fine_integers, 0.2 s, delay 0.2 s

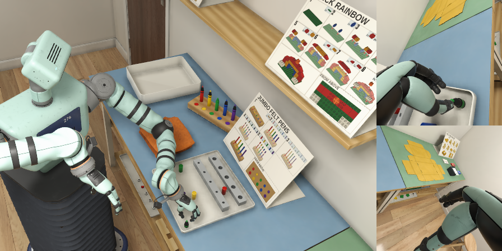R 478 -146 1187, 0 0 -100, 100 0 0, 81, tips 13 -10 103, 18 89 104, 3 90 105. L 572 142 850, -1 0 -100, -93 -37 0, 23, tips 12 -22 105, 18 -57 105, 3 -57 105. Base. Camera 1005 -553 2064, -41 62 -67, 81 58 5
47828,-14587,118688,-22214,-22192,-32,8060,1262,-1035,10330,1783,8898,10428,339,8962,10528,57160,14168,85011,25963,-17684,-108,2268,1242,-2173,10470,1804,-5713,10537,312,-5688,10493,0,0,0

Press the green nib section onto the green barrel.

47794,-14511,118714,-22220,-22202,-20,8060,1258,-1031,10331,1785,8896,10429,337,8961,10529,57120,14313,84663,25944,-17673,-21,2326,1253,-2153,10472,1807,-5718,10535,314,-5694,10490,3,-1,-1
